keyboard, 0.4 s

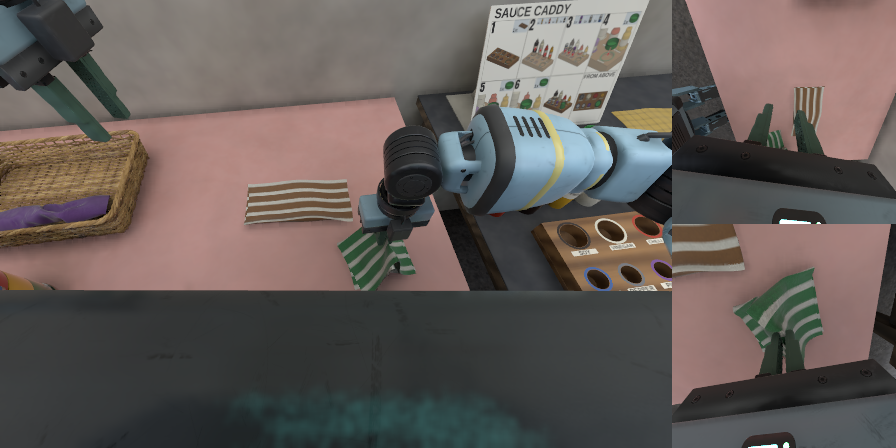R 95 463 235, 0 100 0, 99 0 14, 7. L -275 211 266, 0 100 0, 16 0 99, 31. Base. Head 0 60. Camera 1352, 0 87 50, 100 0 0

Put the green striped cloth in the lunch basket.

R> a2 r42 w13 e2 x2
